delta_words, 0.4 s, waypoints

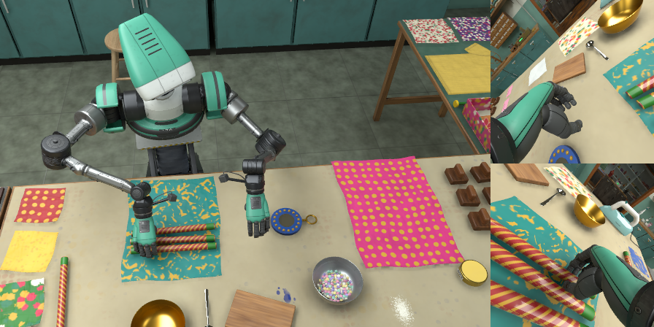R -301 1386 826, 1 100 0, 12 0 -99, 19, tips 15 29 124, 21 62 126, 5 62 125, -13 61 122, -28 58 109. L 40 1300 861, 0 100 1, -10 -1 100, 33, tips 15 -23 124, 21 -70 126, 4 -71 125, -13 -71 122, -27 -74 109. Base. Camera 2270, 1 75 66, 100 -1 0

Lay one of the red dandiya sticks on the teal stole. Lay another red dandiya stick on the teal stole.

R left 1 away 3 tipaway 0 close 14t501524492i499485495m500495498r501496498l500501500 L right 0t500500500i500500500m500501500r500501500l499500500 B500500500
